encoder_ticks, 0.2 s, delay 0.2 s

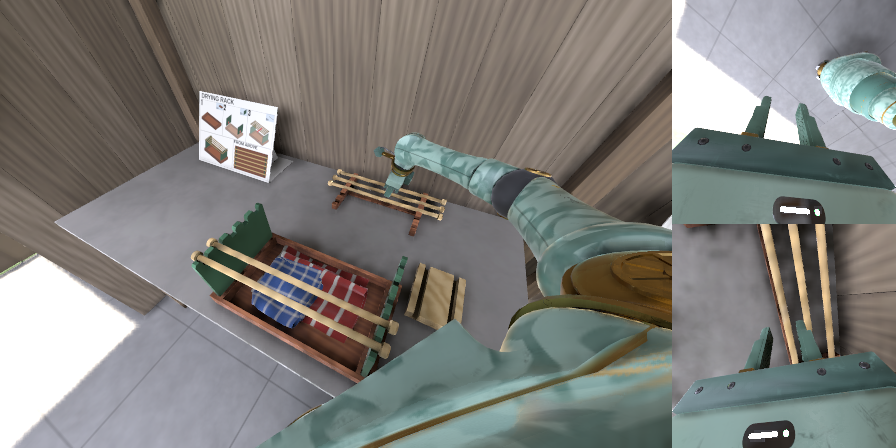R joints 60 52 -61 60 84 -74 -10, 583 -500 99, 32 -10 -94, 56 -78 28, 34. L joints 111 96 -104 112 127 -114 28, 330 506 254, 0 1 -100, -42 -91 0, 36. Torso joints 396. Base. Head -28 48. Camera 117 -37 610, 59 -31 -74, -47 -88 0
2734,2642,1358,2735,3008,1207,1932,34,3314,3141,864,3319,3492,747,2372,36,396,0,0,2048,1730,2593

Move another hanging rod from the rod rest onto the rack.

2719,2633,1354,2726,2974,1243,1929,34,3314,3141,864,3319,3492,747,2372,36,396,0,0,2048,1731,2593
